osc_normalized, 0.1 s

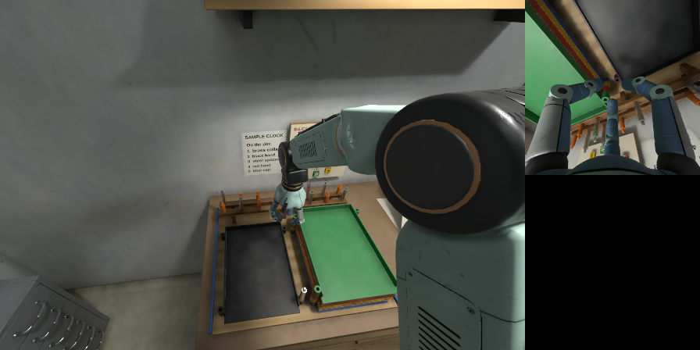R 453 65 176, 1 1 -100, 87 49 1, 32, tips 0 -24 146, 21 12 146, -21 12 147. Base. Head -8 40. Camera 58 199 710, 75 -10 -65, -13 -99 0

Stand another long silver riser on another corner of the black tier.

[0.137, 0.004, 0.011, 0.000, 0.000, 0.000, 0.54, 0.000, 0.000, 0.000, 0.000, 0.000, 0.000, 0.000, 0.000, 0.000, 0.000, 0.000, 0.000, 0.000, 0.000]
